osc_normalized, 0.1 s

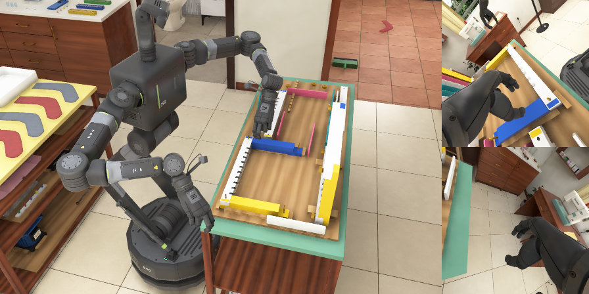R 455 -390 140, 0 1 -100, 93 -37 0, 50, tips 15 14 124, 24 79 126, 6 80 126, -10 40 66, -21 39 59. L 412 172 120, 1 0 -100, -12 99 0, 47, tips 15 -16 125, 24 -78 126, 7 -78 126, -10 -40 66, -21 -39 60. Base. Camera 963 -1125 1171, -39 68 -63, 88 48 -3

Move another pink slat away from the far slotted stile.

[0.000, 0.000, 0.000, 0.000, 0.000, 0.000, -0.04, 0.000, 0.000, 0.000, 0.000, 0.000, 0.000, 0.000, 0.000, 0.000, 0.000, 0.000, 0.000, 0.000, 0.000, 0.000, 0.008, 0.054, -0.002, -0.001, 0.001, 0.116, 0.02, 0.000, 0.000, 0.000, 0.000, 0.000, 0.000, 0.000, 0.000, 0.000, 0.000, 0.000, 0.000, 0.000, 0.000, 0.000, 0.000, 0.000, 0.000]
